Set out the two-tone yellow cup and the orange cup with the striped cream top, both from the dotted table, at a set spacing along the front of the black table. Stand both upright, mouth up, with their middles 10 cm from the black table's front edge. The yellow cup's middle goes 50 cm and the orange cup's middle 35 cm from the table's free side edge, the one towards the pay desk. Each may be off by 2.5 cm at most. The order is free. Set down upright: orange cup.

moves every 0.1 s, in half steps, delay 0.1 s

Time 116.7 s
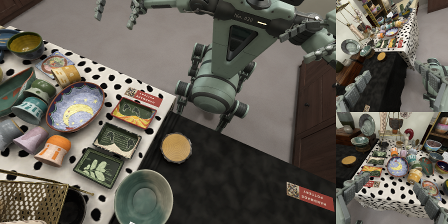C560 R461599392470556423409509541116e476635488 L598582354420557481496526596116e695610335

hold
R489508498500502500500
R471518493503508500476
R453530487506514500500
R440538486508522500500
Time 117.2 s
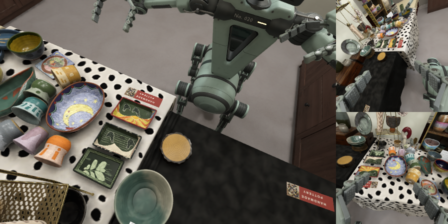C560 R457602391467557425411509545116e477635488 L598582354420557481496526596116e695610335

R428544487511528499500
R419548489511530499500
R417554491511530499500
R422560495513532501500
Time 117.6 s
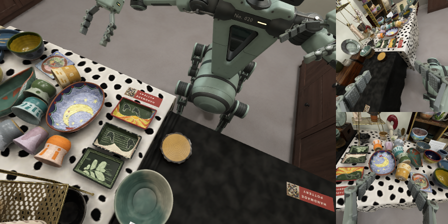C560 R440612388454563438422505563092e475631489 L598582354420557481496526596116e695610335

R436566494510528501500e495478506
R451574491507520501500e500488508
R468574491504512501500e505500510
R481566491
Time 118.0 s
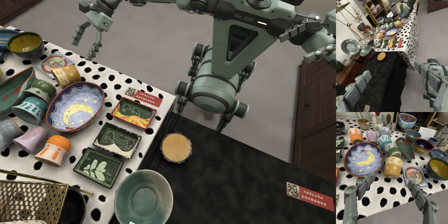C560 R427627386444567452435500576092e474626489 L598582354420557481496526596116e695610335

R491544495
hold
hold
R500502500
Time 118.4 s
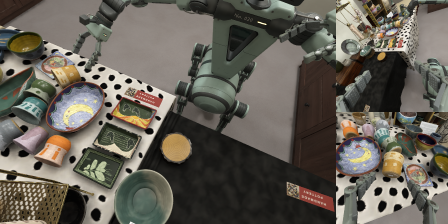C560 R426634385443567452436500576092e475628491 L598582354420557481496526596116e695610335

R491516498
R483528493
R475536486
R471540482
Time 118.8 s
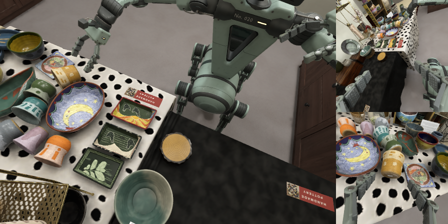C560 R423639384443567452436500576092e476628491 L598582354420557481496526596116e695610335

R472536480
R476530479500498500460
R481522483500498500460
R485516490500500500460
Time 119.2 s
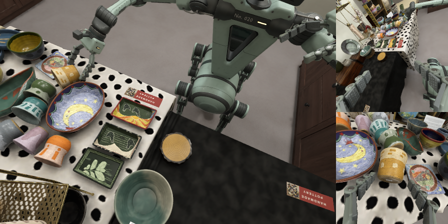C560 R417646380444568452435500576092e473626489 L598582354420557481496526596116e695610335

R493508493
hold
R500500500500500500460
R499500501500500500460
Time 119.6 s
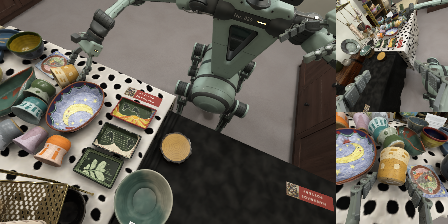C560 R416648378444567452435500576074e472624488 L598582354420557481496526596116e695610335

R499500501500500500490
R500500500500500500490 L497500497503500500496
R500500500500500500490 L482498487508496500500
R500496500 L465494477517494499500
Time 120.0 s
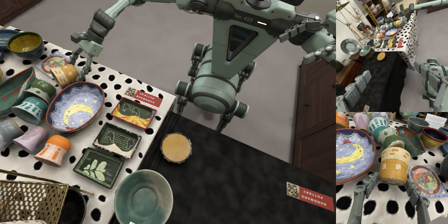C560 R416648378444567452435500576073e473625488 L597582353421558482496525597116e695610335

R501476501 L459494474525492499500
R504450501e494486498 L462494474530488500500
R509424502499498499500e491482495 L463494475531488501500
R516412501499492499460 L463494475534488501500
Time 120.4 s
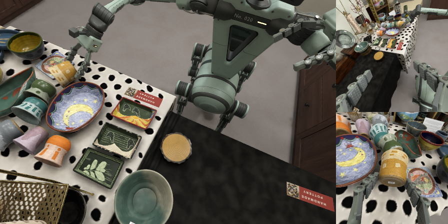C560 R416640379444567452435500576074e472623487 L588581348422562488489505599112e687607330

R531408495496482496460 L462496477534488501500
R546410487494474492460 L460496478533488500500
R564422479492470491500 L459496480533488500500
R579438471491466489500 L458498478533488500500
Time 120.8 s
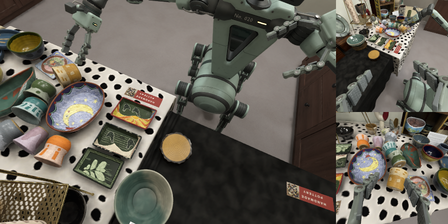C560 R424620377455568442424506565070e470621485 L579580343424564498480479596112e679606326

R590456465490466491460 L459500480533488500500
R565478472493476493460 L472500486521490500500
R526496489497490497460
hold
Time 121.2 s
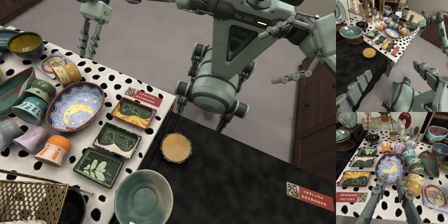C560 R440612371472566430413514548018e469620483 L572580339424565505473461588112e672605323

hold
L500500500
R493500507501502501540 L500500500500500500500
R480500522501506501540
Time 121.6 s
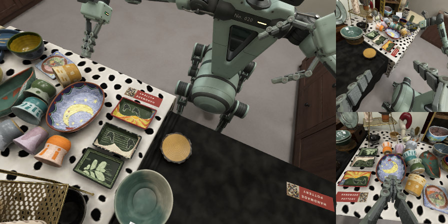C560 R440613371472566430413514548000e469620483 L572580339424565505473462588112e672605323

R467502537503512503540
R456506549506520505540
R455522551507524507540
R457548545507526507540
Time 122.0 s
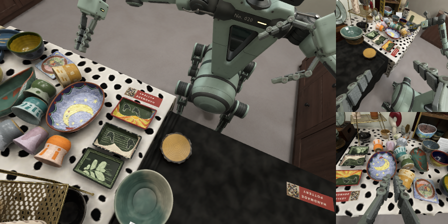C560 R432614380462567436419510558016e471624485 L572580339424565505473461588112e672605323

R468568533507528507540
R483574519506526508540
R495566509506520508540e515510519
R496554504504514504526
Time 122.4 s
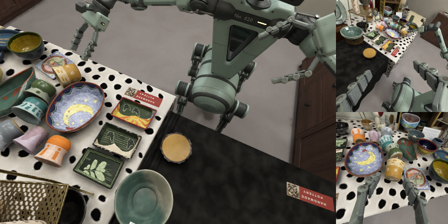C560 R426628386447567448431502573072e475631488 L572580339424565505473462588112e672605323

R497538503504508501500
hold
R500502500500500500500
R500498500
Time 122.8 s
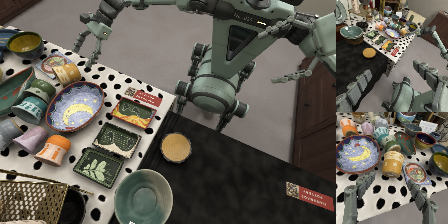C560 R426635387444567452435500576091e477632490 L572580339424565505473462588112e672605323

hold
R493506496
R481516488
R471526482
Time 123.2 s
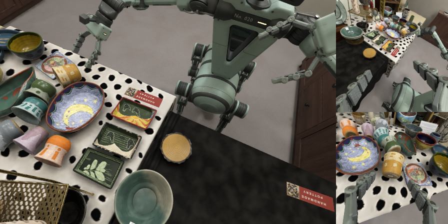C560 R425635386444567452435500576091e477632490 L572580339424565505473462588112e672605323

R465536477
R464538474
R467536474
R473530479
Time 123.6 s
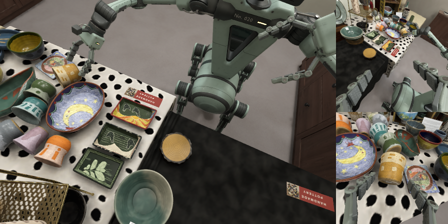C560 R417643381444568452435500576091e474629488 L572580339424565505473462588112e672605323

R481524483
R488516489
R496506496
hold
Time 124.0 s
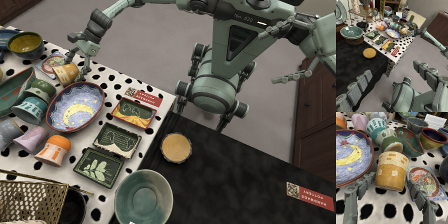C560 R413648378444567452435500576091e472626486 L572580339424565505473462588112e672605323

R500500500500500500460
R500500500500500500460
R500500500500502500460
hold
R500500500500500500500
R500500500500500500460
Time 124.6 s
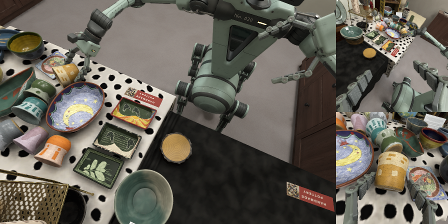C560 R413648378443567453436500577086e472626486 L572580339424565505473462588112e672605323

R500502500500500500460
R500502500500500500490
R500502500500500500490
R500502500500500500490
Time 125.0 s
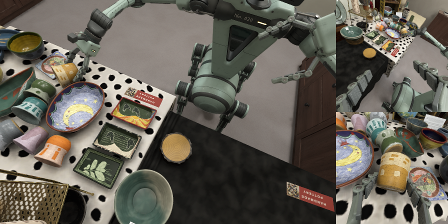C560 R413647378443567452436500577075e472626486 L572580339424565505473462588112e672605323

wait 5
R501480501
R503456503
R506428502500498500500
R511414502499494499500e490478494
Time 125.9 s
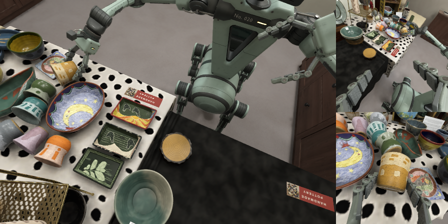C560 R413643378444568452436500577075e472625486 L572580339424565505473462588112e672605323

R524408497496486496500
R539410492494478495500
R554418484493472493500
R569430476491470492500
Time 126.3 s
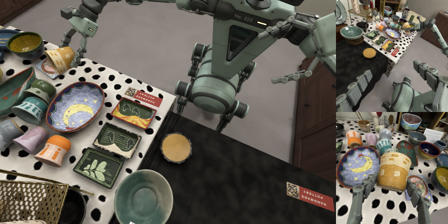C560 R419624378451568445428504569075e470622484 L572580339424565505473462588112e672605323

R583448470491470492500
R590464465491468492500
R591474464492468491500
R594478463491468489500e496488496 L496500499503500500500
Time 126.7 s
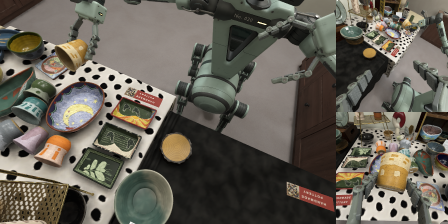C560 R436612371469567432415512550075e468620482 L572580339424565505473462588112e672605323

R596480462490468491500e496484496 L480502495511496499500
R594482463490468491500 L461506490520494499500
R596482462491468489500 L450506487527492500500
R596480462492468491500 L450506487533488500500
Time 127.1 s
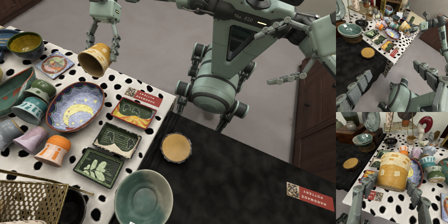C560 R457608363492563423406521528075e467617481 L568580338424565508471455584112e669605322

R596480465491468492500 L451506486534488498500
R596480465490468491500 L450506487533488500500
R594482463491468489500 L450506487533488500500
R596480465491468489500 L451506486533488500500
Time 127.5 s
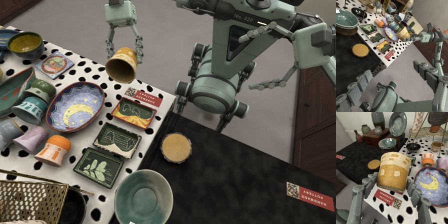C560 R478604355515558420404529503075e465610478 L556582335424562518463436567112e660607320

R596480465491468489500 L450504487534488501500
R593480465491468489500 L450504487533488500500
R586482467492472491500 L450506487533488500500
R580484470493476493500e497438468 L450506487533488500500
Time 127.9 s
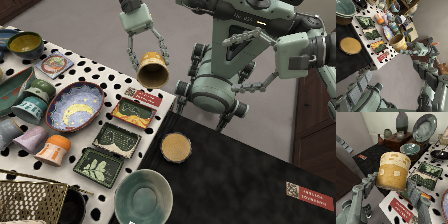C560 R499600347538552424409535478075e463595474 L545583332423557527457422545112e652608320

R567486476494484495500e500452467 L448506486530488500500
R549490482496492496500 L453504487524490500500
R525494490 L471502493516494501500
R508498497 L491500498
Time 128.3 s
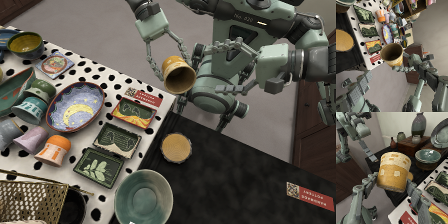C560 R514597342550547427414537465075e463583467 L534584329421552533454414523112e644610320

hold
hold
hold
hold
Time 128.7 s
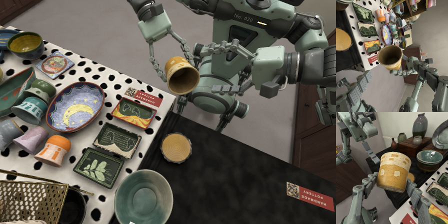C560 R515597341550547427414537465075e463583467 L533584329420550534454414520112e643611320

L483510507
L467522513
L452532521
L446536522
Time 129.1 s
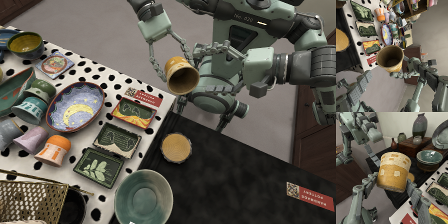C560 R515597341550547427414537465075e463583467 L528587331420551533454414520112e641612320

L447536523
L453530520501500501500
R500498500 L464522516
L474516511
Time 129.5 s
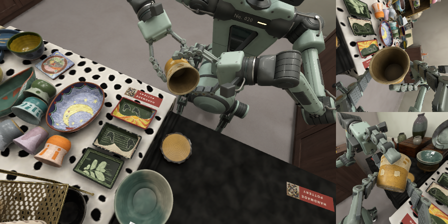C560 R515597341550547427414537465075e463583467 L517595336420550534454413520112e634615321

L486508506
L496502502
hold
L500500500500500500460
L500500500500500500460
L500500500500500500460
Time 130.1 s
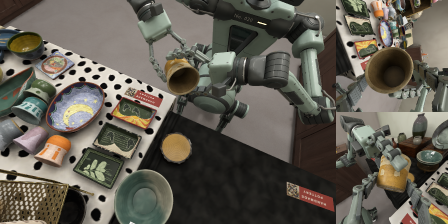C560 R515596341550547427414537465075e463582467 L514596337420550534454413519112e632615321

hold
L500500500500500500460
L500500500500500500460
L501498501500500500460
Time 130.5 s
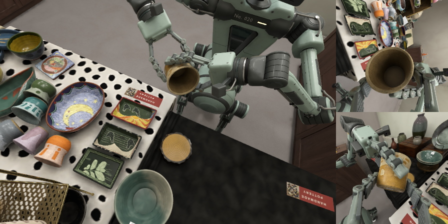C560 R514596341550547427414537465075e463582467 L514596337420550534454413519081e632615322

L501498501500500500490
R500502500500498500527 L500498500500500500490
L500500500500500500490
hold
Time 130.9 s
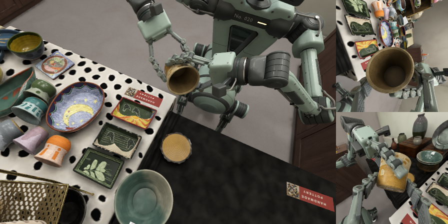C560 R515596341550547427414537465075e463583467 L514596337420550534454414519080e632615321

hold
L500498500
hold
R499498501
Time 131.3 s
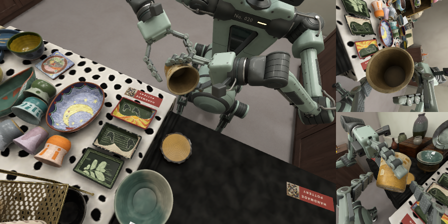C560 R515597341551547427414537464103e463583467 L514596337420550534454413519080e632615321

R488488516
R475476534 L500498497
R462468549500502500500 L505492480
R451466552501504501500 L515486459499500499500
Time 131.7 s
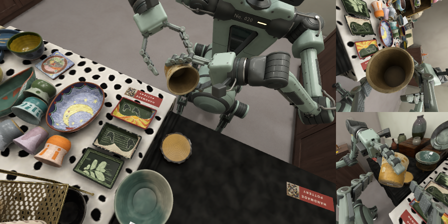C560 R511593346550547427414537464103e463587470 L514596336420550534454413520080e632615321

R431480532502508507500 L534490447491500498500
R412498502505512512500 L551498446481496494500
R409516473505516515500 L560508451474494490500
R411528456504520517500 L560516463471494488500e547488496
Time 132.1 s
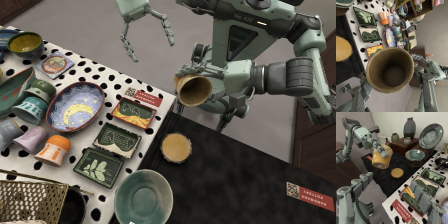C560 R494590351542551425410532472103e463595474 L523595325421556527451417527080e637612320

R409534449504520517500 L558522468468494488500
R411534447504520517484 L555528468467494486500
R411532447504520517500e498462469 L552532466467492486500
R409532449505522518500e500460467 L548534465467492486500
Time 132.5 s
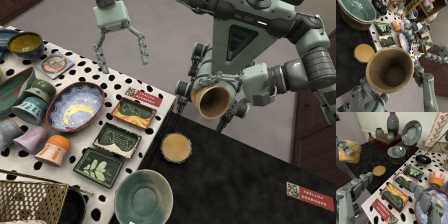C560 R475597340524557422403522486103e463587470 L535601317426567508442431543080e647610320

R412534448505522518500 L545540465468494485500
R412532448502520518500 L545540465468494485500
R411534447502520518500 L543542466468494488500
R409534449502522518500 L539546468468494488500
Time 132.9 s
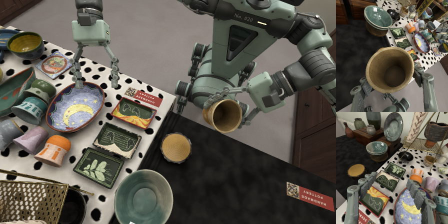C560 R455604329505562421400509500087e463578462 L545609309434574486433451555080e657609320

R414536450502522518500 L536550468468494488500
R415544451502520518500 L532552470467494486500
R421556451502520518500 L527554473467492486500
R431566454504520517500e509484430 L521558476468492488500
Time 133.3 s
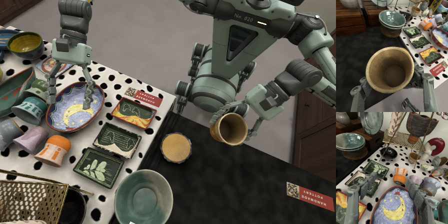C560 R436613318486563424401496515087e464569449 L553621302442573463426473562080e665611322

R450574463504516514500 L516564479468494488500
R467578471501512511500 L510564482469494486500
R482570481499508507500 L506566487475494489500
R494556489 L501566490483496493500
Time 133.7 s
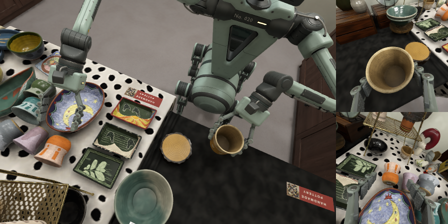C560 R427628310472563427404487526087e466567435 L556635298451567444421495562080e667616323

R498532496 L498556496
R499512499 L497542497497500500500
L499526499
R501500499 L500518500e501502501
